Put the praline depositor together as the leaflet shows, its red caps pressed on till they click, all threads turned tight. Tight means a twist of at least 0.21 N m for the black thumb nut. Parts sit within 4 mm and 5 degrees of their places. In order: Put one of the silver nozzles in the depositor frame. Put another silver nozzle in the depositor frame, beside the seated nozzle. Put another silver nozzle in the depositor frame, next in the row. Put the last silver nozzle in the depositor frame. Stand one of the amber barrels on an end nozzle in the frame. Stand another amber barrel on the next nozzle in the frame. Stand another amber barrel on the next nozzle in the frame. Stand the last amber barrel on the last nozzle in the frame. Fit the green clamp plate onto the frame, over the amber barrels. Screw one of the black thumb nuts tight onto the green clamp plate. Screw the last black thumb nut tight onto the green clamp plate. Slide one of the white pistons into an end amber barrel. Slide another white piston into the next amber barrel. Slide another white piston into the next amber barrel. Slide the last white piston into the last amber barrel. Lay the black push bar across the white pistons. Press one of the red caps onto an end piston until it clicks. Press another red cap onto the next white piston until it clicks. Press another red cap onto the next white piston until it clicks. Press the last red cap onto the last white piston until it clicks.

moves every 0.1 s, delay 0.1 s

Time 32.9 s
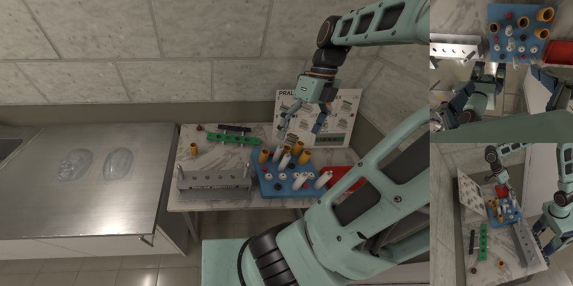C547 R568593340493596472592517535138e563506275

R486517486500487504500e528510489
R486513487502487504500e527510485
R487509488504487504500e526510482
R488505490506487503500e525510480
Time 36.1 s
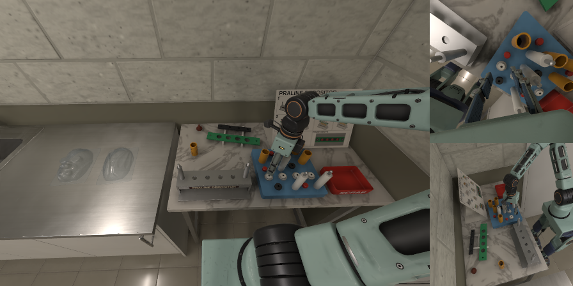C547 R559633338500600499561501579050e593523269

R500518501e503504508
R500509500501500500500e501501503
hold
hold
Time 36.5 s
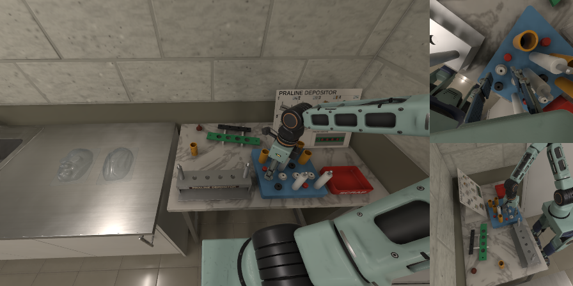C547 R559638338500600500561500579050e594524271

hold
R499510500
R499519500
R499518500
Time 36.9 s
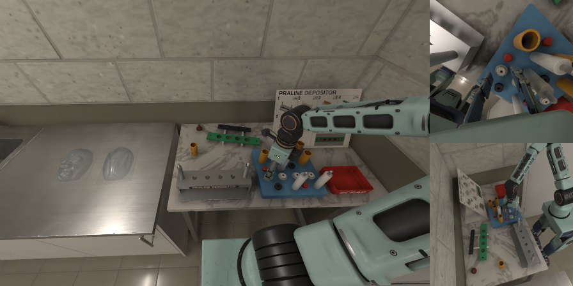C547 R559643338500600500561500579050e594525274

R500513500
hold
R500502500
hold
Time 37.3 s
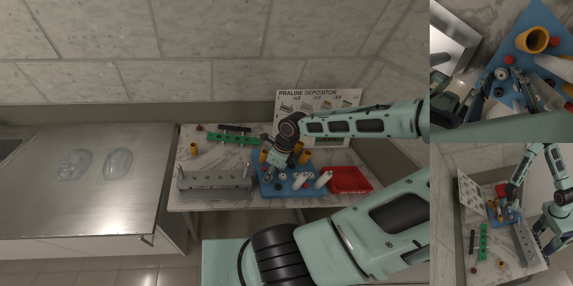C547 R559646338500600500561500579050e595526276

R499500500500500500480
hold
hold
hold
hold
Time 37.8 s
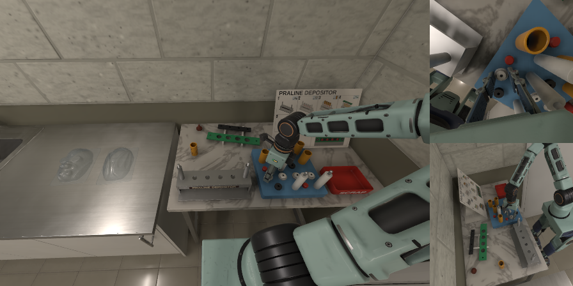C547 R559646338500600500561500579034e594526276

hold
R501492500500500500492e501499495
R501479500e498494487
R499465500e493489481
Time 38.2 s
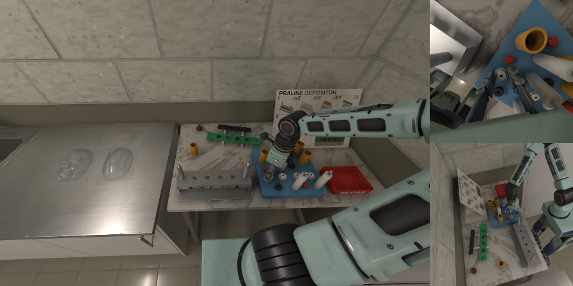C547 R559642338500600500561500579034e594525273

R496453501e490487478
R490450504500498500500e489488483
R481452507500495500500e489490493
R471457510499492500500e489492505
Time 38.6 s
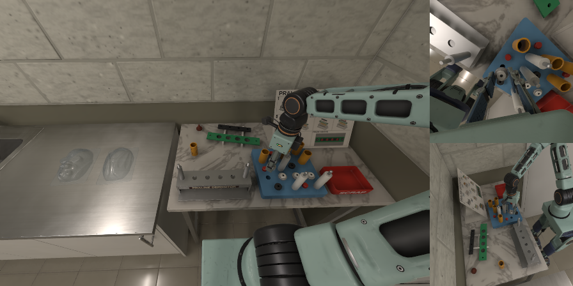C547 R555621340500600501558499581034e589519266

R461466512499490500500e487493517
R453477511500489500500e485493524
R449487509500488500500e484494528
R447495506500487500500
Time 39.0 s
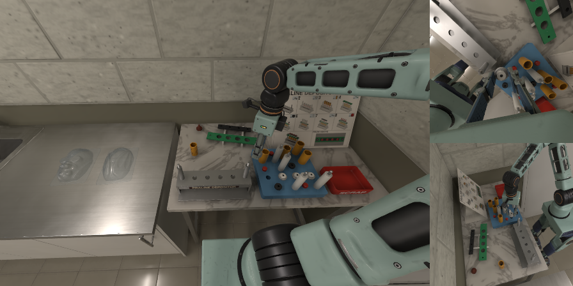C547 R535610344501600500544499590034e583516275

R445501503500487501500
R445505498500487501500
R447507494501487501500
R448509491501488501500e479500526
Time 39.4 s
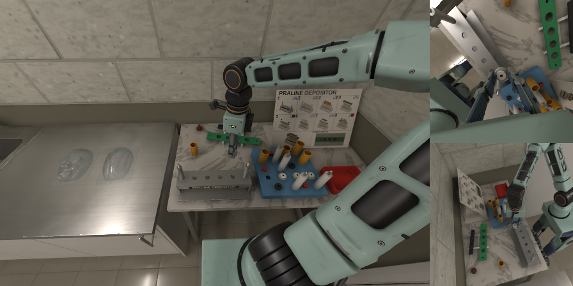C547 R511612344501600500526499597034e572514288

R448510487500488501500
R451511484500488501500
R453513480500488501500
R459515480500489501500
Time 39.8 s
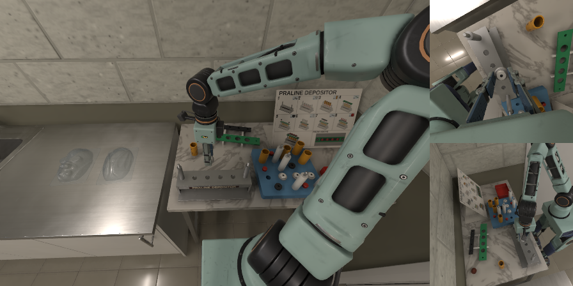C547 R489617337501600500508499600034e560514299

R468517484500491501500
R480518489500494501500
R491517495e494506513
R498512499
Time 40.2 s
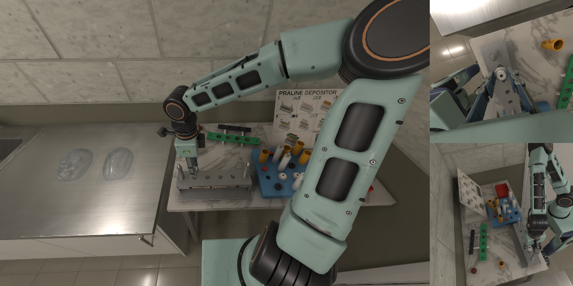C547 R479625332501600501498499600034e553515306

hold
R501501500
hold
hold
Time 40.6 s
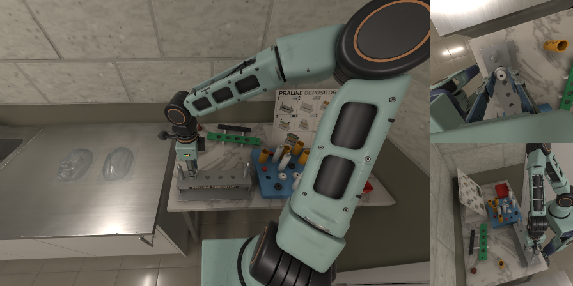C547 R479626332500600501498499600034e553516306

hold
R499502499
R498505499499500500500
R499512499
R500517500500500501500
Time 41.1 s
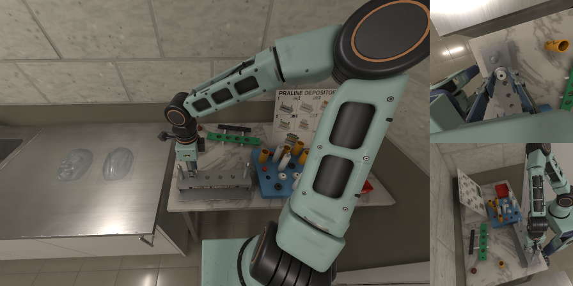C547 R479628332500600500498500600034e552517308

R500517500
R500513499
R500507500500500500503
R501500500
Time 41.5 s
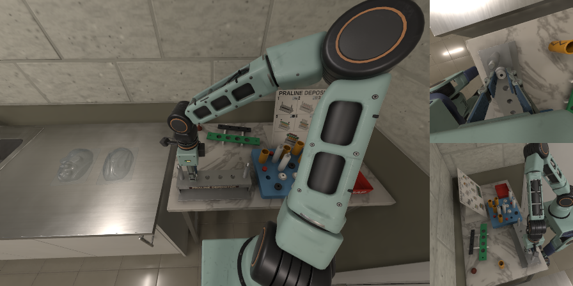C547 R479633332499600500498500600027e551518310

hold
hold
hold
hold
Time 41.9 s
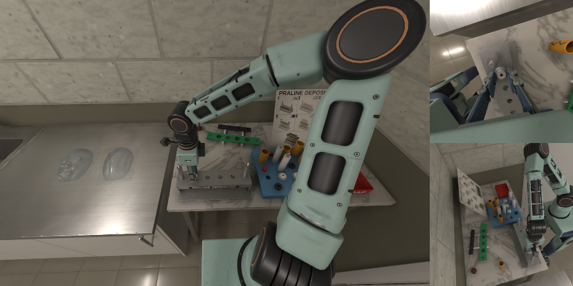C547 R479633332499600500498500600030e551518310

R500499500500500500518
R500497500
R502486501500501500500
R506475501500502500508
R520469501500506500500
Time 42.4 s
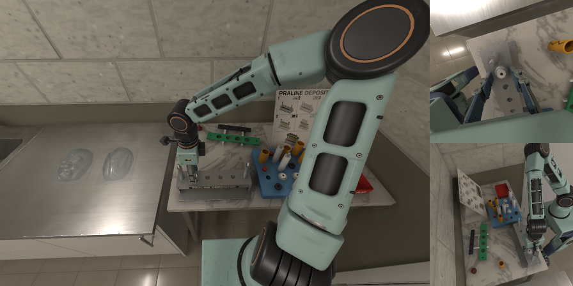C547 R480629332499600500499500600049e553515306

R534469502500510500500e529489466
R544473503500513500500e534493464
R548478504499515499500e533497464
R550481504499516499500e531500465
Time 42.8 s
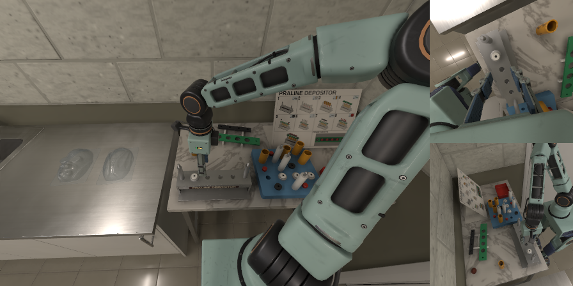C547 R495616333499600501515499599050e567512290

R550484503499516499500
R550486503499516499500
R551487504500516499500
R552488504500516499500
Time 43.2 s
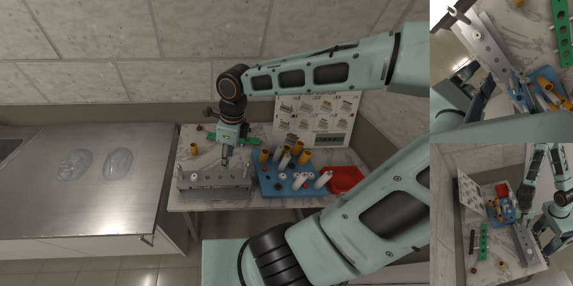C547 R517609335499600500538500592050e580514275

R552490503500516499500
R552492504500517499500
R552493504499517499500
R552497505499516499500
